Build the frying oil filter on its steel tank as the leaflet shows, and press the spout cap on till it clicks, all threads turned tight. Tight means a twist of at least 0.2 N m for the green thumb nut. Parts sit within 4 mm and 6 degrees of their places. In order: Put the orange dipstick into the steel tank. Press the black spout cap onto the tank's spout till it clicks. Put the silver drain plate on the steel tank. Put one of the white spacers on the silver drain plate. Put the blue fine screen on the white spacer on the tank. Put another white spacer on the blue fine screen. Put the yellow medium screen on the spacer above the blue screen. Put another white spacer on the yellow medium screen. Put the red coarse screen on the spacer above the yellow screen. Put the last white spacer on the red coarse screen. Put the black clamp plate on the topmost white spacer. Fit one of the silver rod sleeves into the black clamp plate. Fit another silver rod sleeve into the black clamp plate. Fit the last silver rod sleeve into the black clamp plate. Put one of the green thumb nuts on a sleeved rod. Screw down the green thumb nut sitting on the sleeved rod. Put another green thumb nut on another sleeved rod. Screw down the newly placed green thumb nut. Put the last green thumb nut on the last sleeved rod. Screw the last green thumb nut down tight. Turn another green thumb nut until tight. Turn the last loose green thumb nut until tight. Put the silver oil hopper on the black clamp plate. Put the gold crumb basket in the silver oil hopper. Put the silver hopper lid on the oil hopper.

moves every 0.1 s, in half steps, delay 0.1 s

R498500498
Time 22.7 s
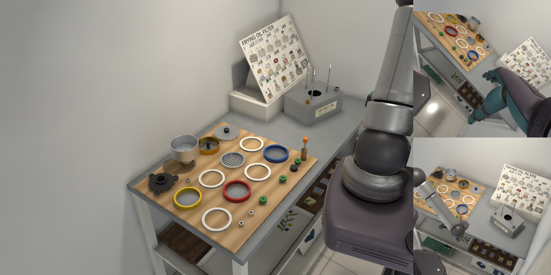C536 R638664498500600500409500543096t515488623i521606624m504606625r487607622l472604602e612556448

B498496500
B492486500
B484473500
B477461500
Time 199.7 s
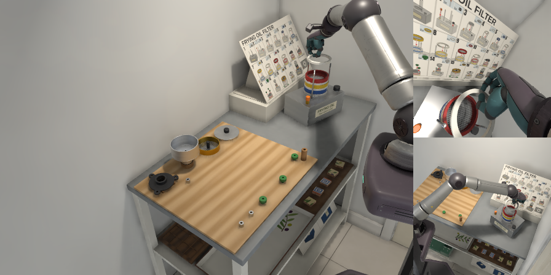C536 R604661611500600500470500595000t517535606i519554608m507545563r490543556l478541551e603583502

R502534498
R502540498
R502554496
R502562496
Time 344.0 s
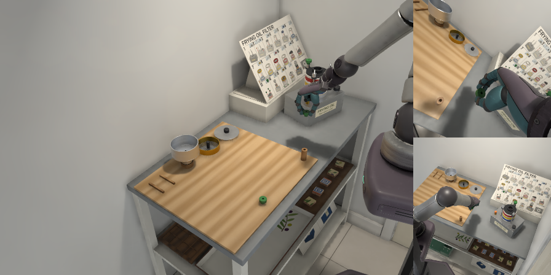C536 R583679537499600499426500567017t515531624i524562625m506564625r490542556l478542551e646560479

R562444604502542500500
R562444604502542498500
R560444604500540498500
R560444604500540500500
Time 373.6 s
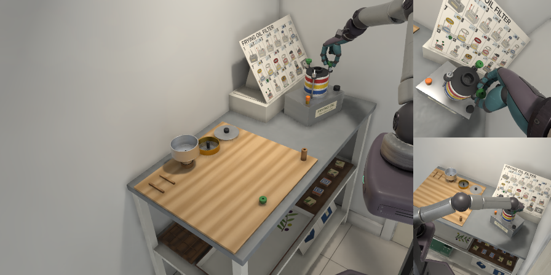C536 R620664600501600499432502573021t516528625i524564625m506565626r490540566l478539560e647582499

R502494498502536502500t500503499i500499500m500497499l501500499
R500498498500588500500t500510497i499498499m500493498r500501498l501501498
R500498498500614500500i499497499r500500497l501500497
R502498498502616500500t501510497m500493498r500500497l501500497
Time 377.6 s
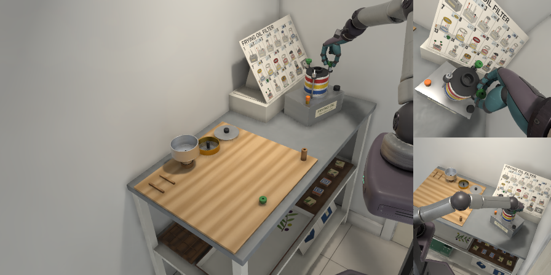C536 R620664600502600499433502574021t516527624i524563626m506565625r490540566l479539560e647582499

R504496498502524504500t500502499i500499499m500498499
R502500496500582500500t500508497i499495498m500494499r500500498l500501498
R500500496500612500500t501514495i498492497m499491497r500500497l501500497
R502498498500618500500t502515495r500500497l501500497
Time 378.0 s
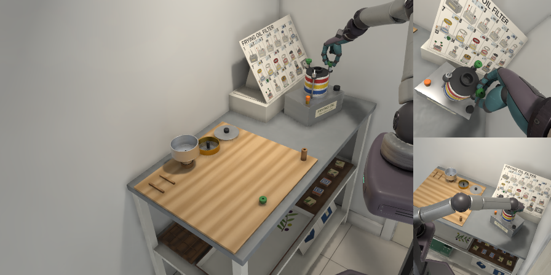C536 R620664600501600499450501587019t515530624i524562625m507565625r490540565l479539559e645579498

R504498498502614500500t502514496i499491498m500490497r500500497l501500497
R506496498502612500500r500500497
R506496498502612498500i499491497r500500497l500500498
R506496496500620498500r500500497l500500498
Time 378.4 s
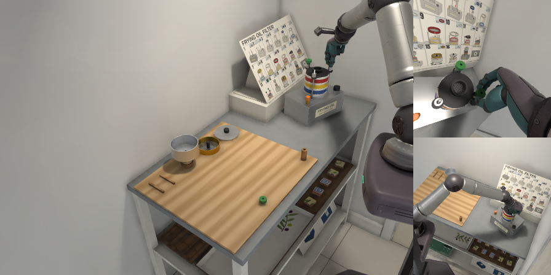C536 R620664600498600499524501597017t516530624i525561625m507564625r490540560l479539555e609572494

R504496496500630496500
R504494496500636496500r500501498l500501498
R504494496500636496500
R502494496500620496500
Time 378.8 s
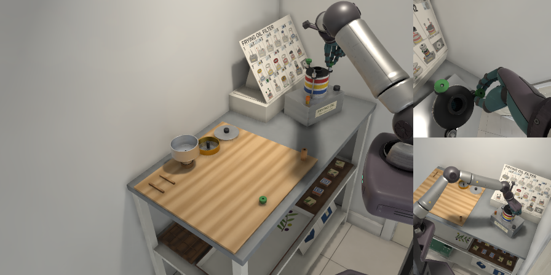C536 R620664600498600499580502560017t517529624i525561625m507563625r490540558l479540553e589583496

R502496494500600496500m499493497r500501499l500501499
R502496494500584498500
R502496494500570500500t500510497i499495499m499495498
R502496494500546500500t500502500i500499500m500499500l500499500
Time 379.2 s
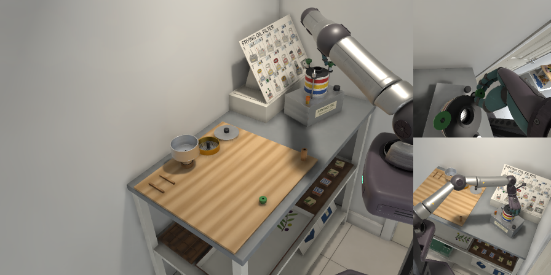C536 R621664601500600500600500505017t516529624i524561625m506563625r490541557l478541552e588602506

R502496494498516500500t500498500i500501500m501501500r500499501l500499501
R502496494498480502500t500497500i500504500m501504500
R502496496500452502500t500495500i500507500m500506500
R500496494500436502500t499496500i500507500r500500502l500500502
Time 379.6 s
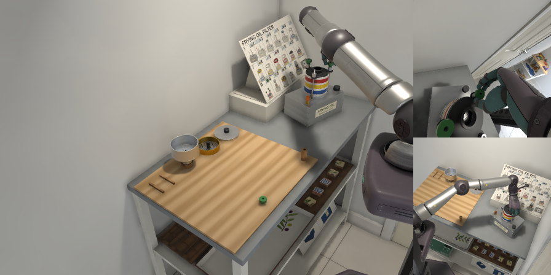C536 R621664600500600500600500503026t516525624i525565625m507567625r491540558l478540553e591605508

R500498496500420500500t499498500i499504500r499501505l501499505
R500500498500398500500t499500500i499502500
R502500498500378500500t499501500r500500503l501500504
R500500494502364500500r500500502l500500502
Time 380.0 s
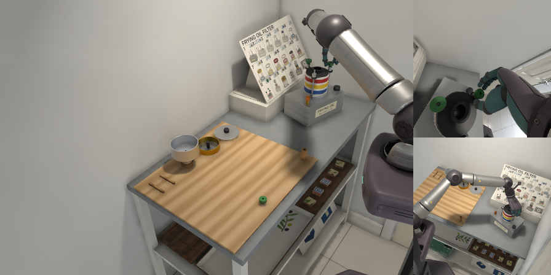C536 R621664600499600499583501555031t515523624i524570625m507570626r490541563l479539558e586588498

R500498494504376500500r500500502l500500502
R498494496504418500500r500500502
hold
Rr500499501
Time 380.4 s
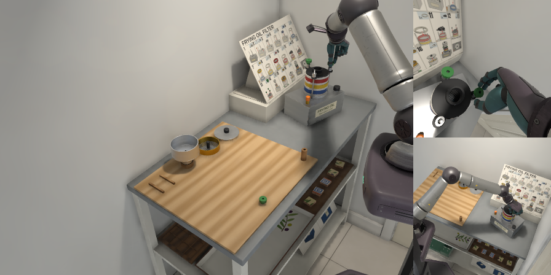C536 R621664600500600499544501590031t515524624i524570625m507570626r490541565l479539559e597576495

hold
hold
R502500496500464500500
R502502496500428500500
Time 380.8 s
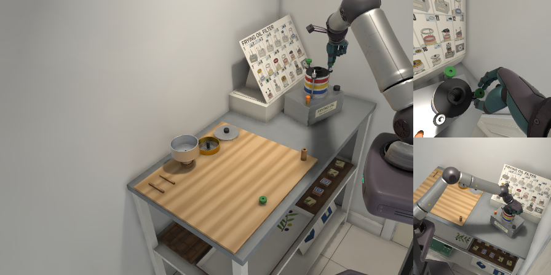C536 R620664600500600499541500591031t515524624i524570625m507570626r490540566l479539560e599575494

R504498498500402502500
R502494498502392502500
R500490500502388502500t500505500i500496500m500495500
R500490500502378502500i500495500m500494500
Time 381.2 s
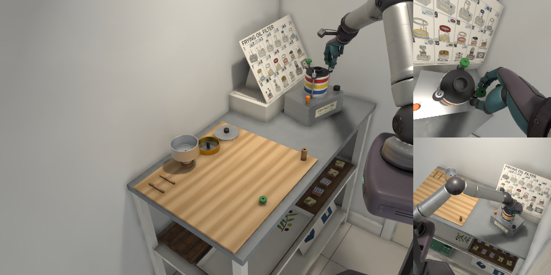C536 R620665600501600498486502599030t515524624i524570625m507570626r490540566l479539560e623571495

R502488500502376504500t500505500i500495500m500494500
R504490500504406506500t500504500i500495500m500500499
R506492498504456506500t500502500i500499500m499498499
R502496498502524502500t500508498i499498499m499495498r500500499l500500499
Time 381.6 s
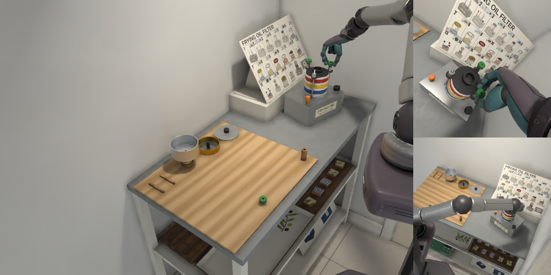C536 R620664600501600500430501571021t516528625i524563625m507566625r490540566l479539560e647582499

R500500496500580500500t500514496i499495498m499492498r500500497l501500497
R500500496500610500500t500516495i499493498m500491497
R502498498500618500500t500514495i499494498m500492497r500500497l501501497
R502498498500614500500t501514495r500500497
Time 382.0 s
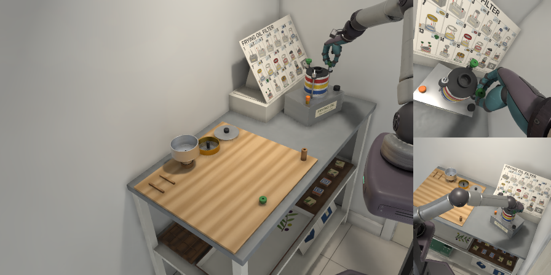C536 R620664600500600499466501594018t515531624i523563625m506565625r490540563l479539557e639575496

R504498498502612500500i499494498m500491496l500500498
R504498498502612498500m500491497r500500497l500500498
R506496498500620498500l500500498
R504494498500630496500r500501497l500501498
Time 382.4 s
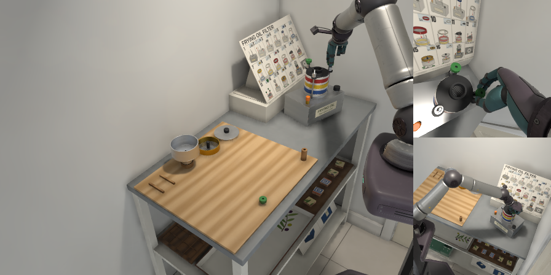C536 R620664600498600499532501595018t516530624i524563625m507564625r490540560l479540554e609572494

R504494496500638496500
R502494496502638494500
R502494496502620496500r500501499l500501498
R502496496500600496500
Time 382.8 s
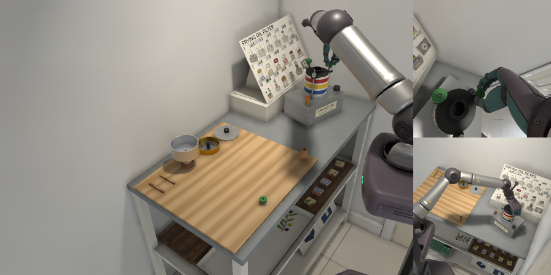C536 R620664600499600500590501543018t516530624i524562625m507563625r490541557l478541552e585589499

R504496496500584498500
R504496494498570500500t500510497i500497499m499495498
R504496494498546500500t500502500i500499500m500499500l500500501
R504496494498516502500t501499500i500502500m500501500
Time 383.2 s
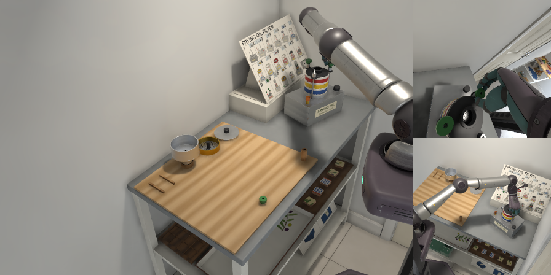C536 R620664601500600501600500496019t515529624i524562625m506564625r490541557l478541551e591606508

R502496494500480502500t501497500i500504500m500504500
R500496494500452502500t501497500i500505500m500504500
R500496494500434500500i500503500
R500498496500416500500m500502500r500499501l500499501
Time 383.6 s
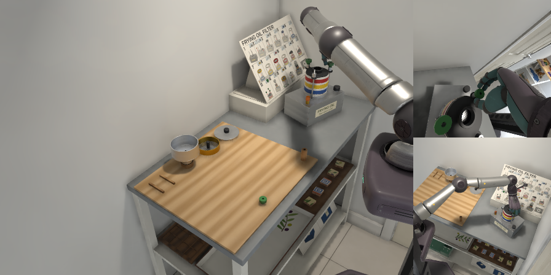C536 R621664600500600500599500513027t516525624i524567625m507568625r490541557l478542552e588601505

R502500496500402500500t499499500i500502501m500502500r500498503l501498503
R500500496500390500500r500499506l500499502
R500500496502386500500l501498503
R500500496502386500500i500501500l501499505
